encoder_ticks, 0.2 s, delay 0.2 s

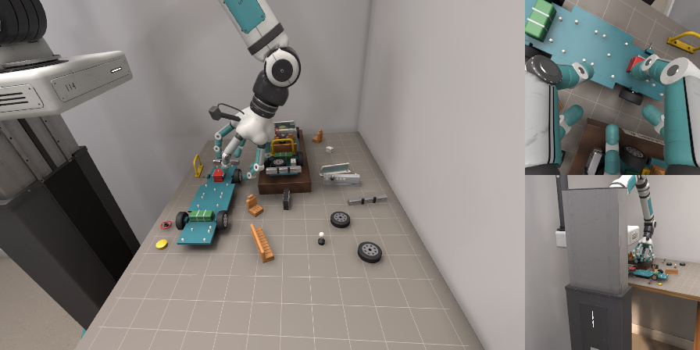R joints 4 54 97 1 60 -61, 470 -24 101, -51 4 -86, 48 84 -25, 76, tips 0 -46 146, 44 -14 147, 27 37 147, -28 37 147, -43 -14 147. Torso joints 806. Base. Camera 571 -560 406, -6 84 -55, 99 0 -11
2091,2658,3154,2055,2731,1354,76,0,-46,146,44,-14,147,27,37,147,-28,37,147,-43,-14,147,806,0,0,2048

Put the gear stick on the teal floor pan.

2184,2653,3098,2051,2645,1351,42,0,-28,146,26,-8,147,16,22,147,-17,23,147,-26,-8,147,806,0,0,2048
